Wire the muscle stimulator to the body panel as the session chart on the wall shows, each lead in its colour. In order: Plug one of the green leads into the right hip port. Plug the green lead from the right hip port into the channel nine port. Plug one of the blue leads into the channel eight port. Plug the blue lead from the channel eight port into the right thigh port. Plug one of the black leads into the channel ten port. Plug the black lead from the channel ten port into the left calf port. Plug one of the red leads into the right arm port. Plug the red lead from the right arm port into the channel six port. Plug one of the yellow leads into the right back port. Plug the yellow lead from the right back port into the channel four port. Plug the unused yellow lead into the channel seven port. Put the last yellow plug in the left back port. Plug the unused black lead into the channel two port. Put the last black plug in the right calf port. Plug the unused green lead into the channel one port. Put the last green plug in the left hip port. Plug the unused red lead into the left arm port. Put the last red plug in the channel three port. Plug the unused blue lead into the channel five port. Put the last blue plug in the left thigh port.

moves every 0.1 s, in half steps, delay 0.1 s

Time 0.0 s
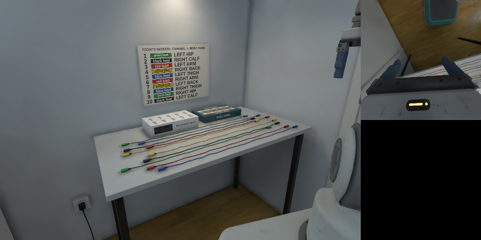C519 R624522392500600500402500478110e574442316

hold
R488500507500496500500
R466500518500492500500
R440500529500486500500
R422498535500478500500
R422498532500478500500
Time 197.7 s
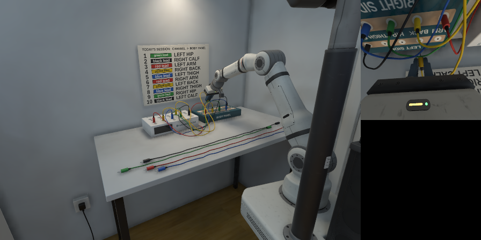C519 R539574569472576559410500456013e588511448

R508476487
hold
hold
hold
hold
R494506512505500504500
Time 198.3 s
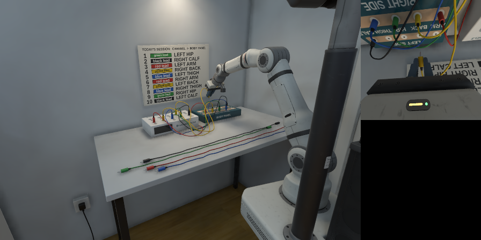C519 R540569567471576559410500456013e589510446

R488516521512500506500
R487532519521500512500
R493542508528500514500
R502550499525500511500
R503554498518500507500
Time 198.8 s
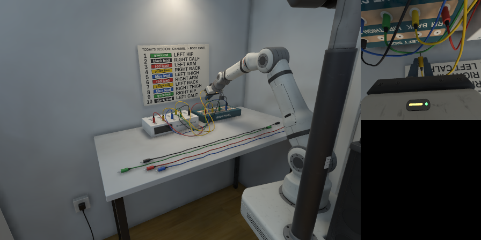C519 R538577570465562570410500456013e589510446

R502552499510500503500
R503546500504502502500
R502532499
R502518499
R500508497
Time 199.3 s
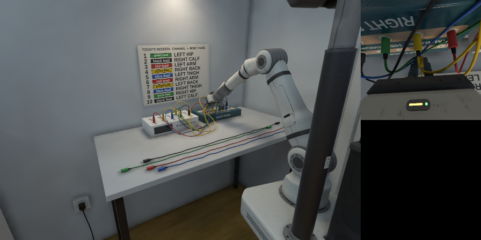C519 R538587570465558573410500456013e588511449

hold
hold
hold
R498504501
R498510501
R498514501
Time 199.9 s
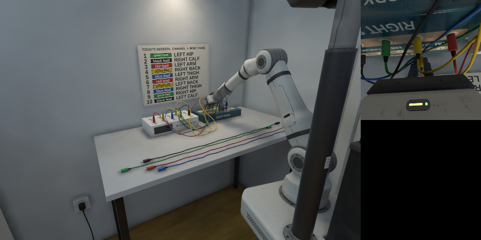C519 R538588570465559573410500456013e588512449

R498512501
R498510501
R498514501
hold
hold
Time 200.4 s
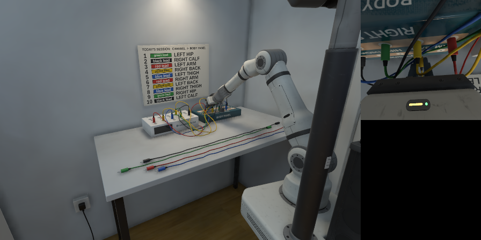C519 R538589570465558574410500457013e588512449

hold
R498504501
R498496501
R498494504
hold
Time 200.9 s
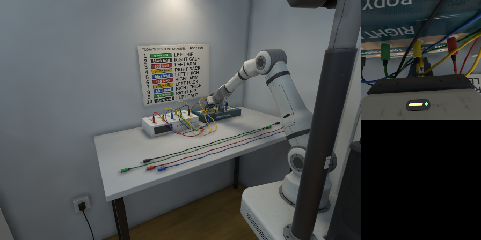C519 R538589570465558573410500456013e588512449

R500502503
R498508501
R498510501
R498512501
hold
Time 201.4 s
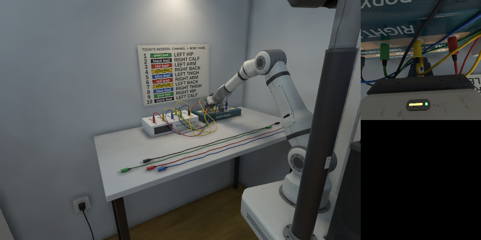C519 R538589570465558573410500457013e587512450

hold
hold
R498504501
R498496501
R498494504
R496494505
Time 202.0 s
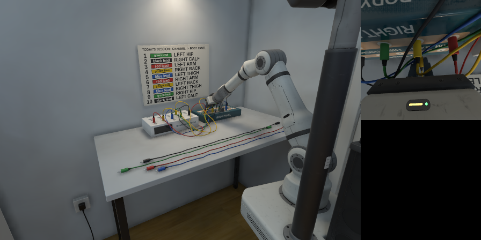C519 R538589570465558573410500456013e588512450

R498502504
R498508501
R500510500
R500510500
hold
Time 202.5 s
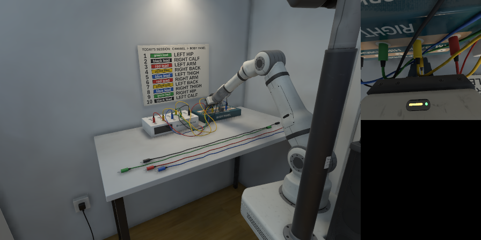C519 R538590571465558573410500456013e587513451

hold
hold
R500518500
R500528500
R500536500
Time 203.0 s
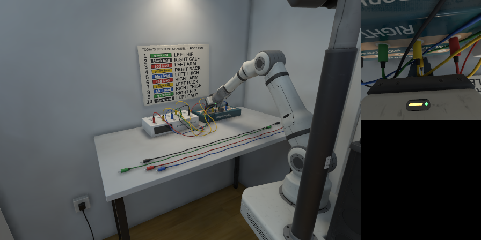C519 R538590571465558574410500457013e587513451

R500542500
R502540499
R502538499
R502528499
R502518499
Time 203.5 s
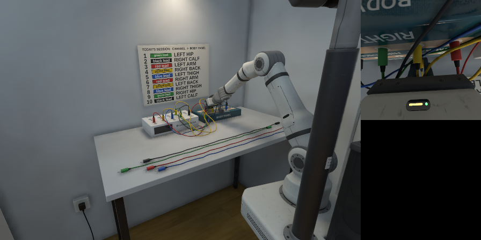C519 R538591571464556574410500456013e587514451

R500512497
R500508497
hold
hold
hold
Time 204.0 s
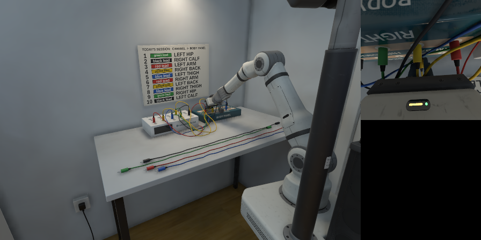C519 R538591571465558574410500457013e587513451

R499486498
R502466499
R499432498
R499400498
R500398493
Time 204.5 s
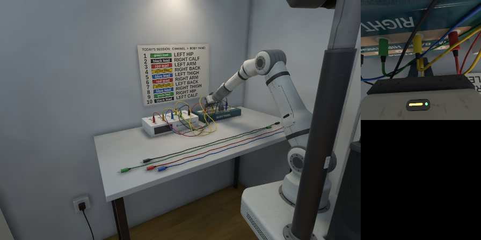C519 R537583571464558573410500456013e588510447

R503396478
R505410452
R505442419
R509476397
R511494386
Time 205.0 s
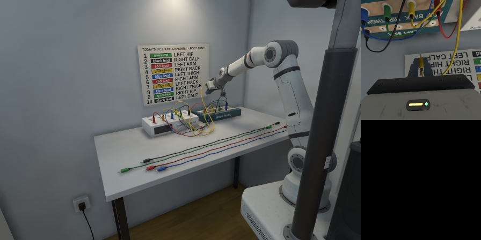C519 R538563559465558573410500456013e593501431

R510502384
R507506384
R510506384
R510506384
R511506410
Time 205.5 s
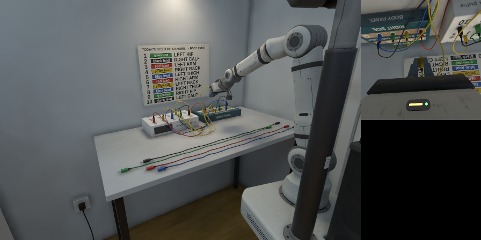C519 R542563527464558573410500456013e601494407

R510506463
R509508526
R505506578
R505500605
R503500616
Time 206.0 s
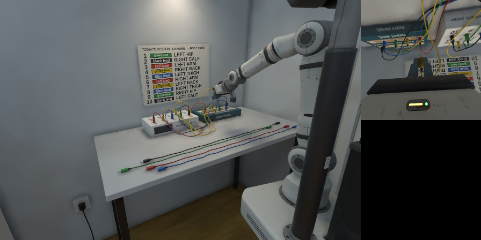C519 R543564531465559573410500456013e599495412

R503498616
R503498616
R502506615
R503518612
R503538592
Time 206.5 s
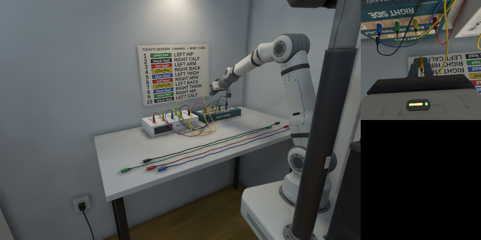C519 R544565560464559573410500456013e593503436

R502562558
R500574524
R500572507
R501562502
R500552497
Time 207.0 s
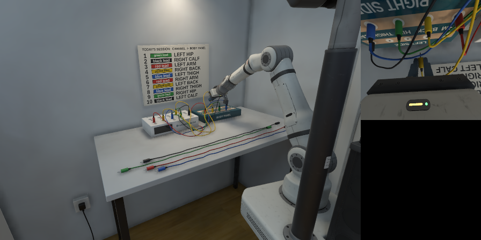C519 R544582571464558573410500456013e591510447

R496538498
R485524496
R476514495
R471506494
R474500494
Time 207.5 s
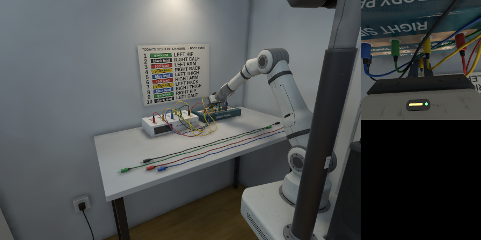C519 R541588570465558573410500456013e589511449

hold
hold
hold
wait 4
R500502500
R500506500
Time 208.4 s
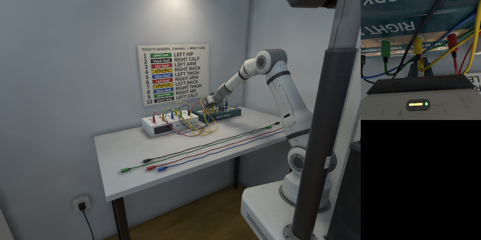C519 R538588570465558573410500456013e588512449

R500510500
R500512500
R499510498
R499508498
R500506500
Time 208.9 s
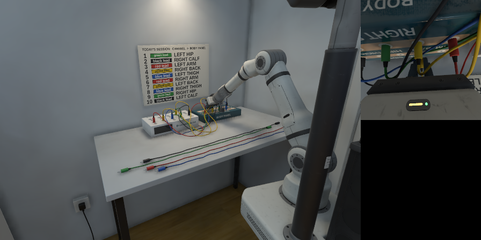C519 R538590570465558573410500457013e588512450

hold
hold
R500518500
R500528500
R500538500
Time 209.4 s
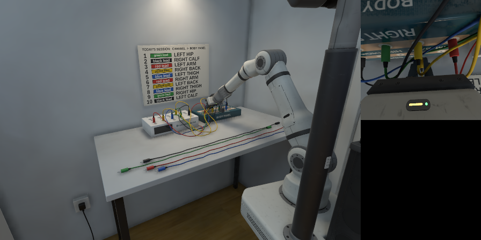C519 R538590570465558574410500457013e587512450

R500546500
hold
hold
R500526497
R502516496
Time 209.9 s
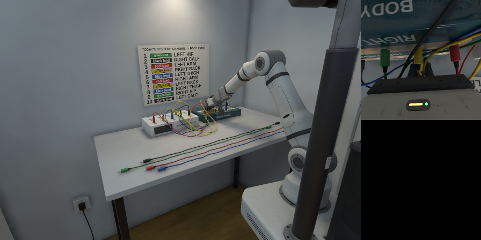C519 R538592570464557574410500457013e587513451

R502510496
R502506496
R502504496
R500504497
hold
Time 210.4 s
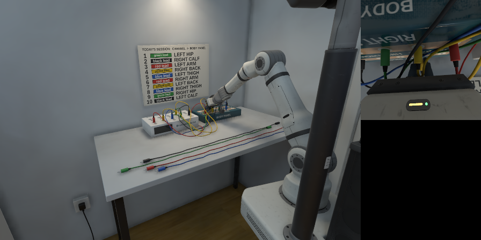C519 R538592570465558573410500457013e587513450

hold
hold
R499486498
R499464498
R500438500
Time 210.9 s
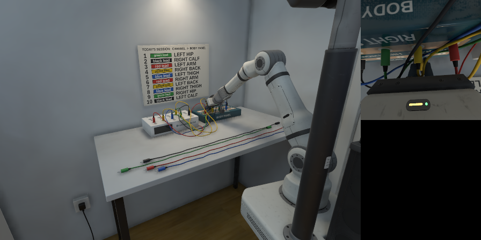C519 R538590570465558573410500456013e588512449

R500426500
R504426495
R507430490
R509444486
R508460484
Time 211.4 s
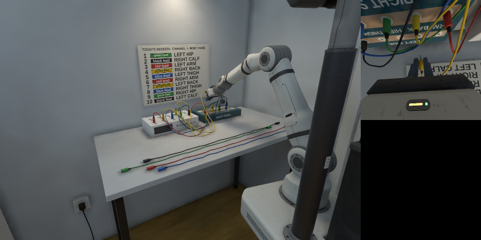C519 R539572568465558573410500456013e590507442

R503478488
R502490493
hold
hold
hold
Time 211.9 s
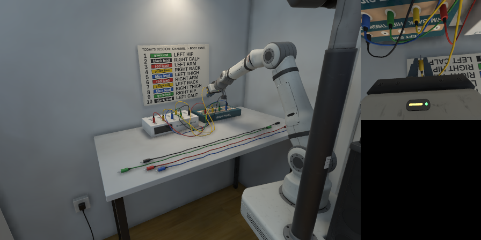C519 R540569566465558573410500456013e591506440

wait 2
R492516499
R486534498
R487558499
R494568499
R500566500
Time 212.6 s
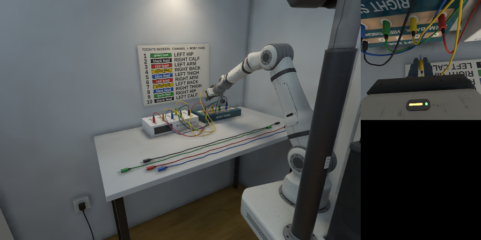C519 R538579566465558573410500456013e589508443

R500556500
R502540499
R502530499
R502516499
R500510500
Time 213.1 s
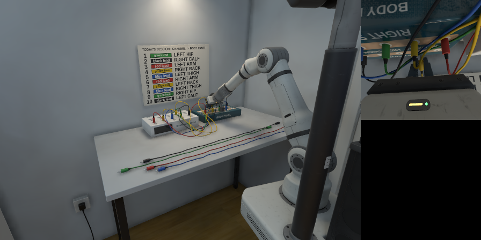C519 R538588566465559573410500456013e588510447

R501506504
R499504508
R497502520
R494502526
R494502532
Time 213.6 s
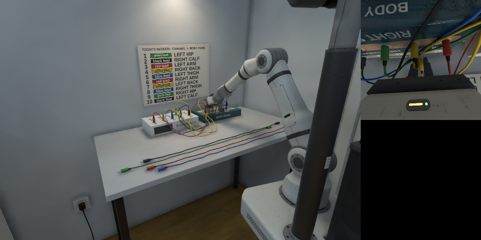C519 R538590569465559573410500456013e587512449

R494496529
R496496528
R496498528
R496498528
R495500524
